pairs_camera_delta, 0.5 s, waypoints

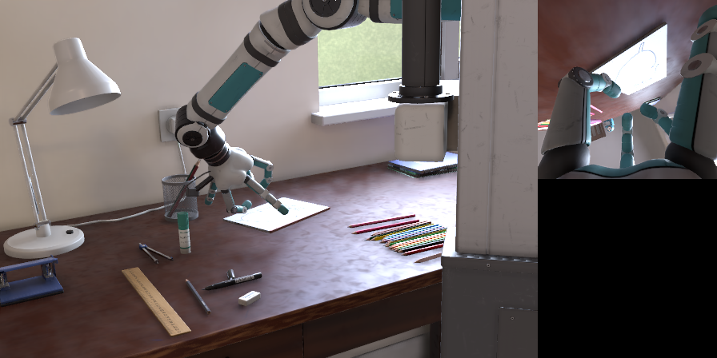R -32 38 1540, 48 58 66, 41 -81 41, 40, tips 0 -28 133, 113 -37 129, 16 23 132, -16 22 132, -113 -37 129. Camera 504, -4 -97 -26

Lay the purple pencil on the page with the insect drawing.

position x=+98 y=+1 z=-40 rotation rx=-17.9 ry=-30.2 rz=-1.5 grip=-1 thumb thumb_x=+0 thumb_y=+0 thumb_z=+0 index index_x=+0 index_y=+0 index_z=+1 middle middle_x=+0 middle_y=+0 middle_z=+0 ring ring_x=+0 ring_y=+0 ring_z=+0 little little_x=+0 little_y=+0 little_z=+0
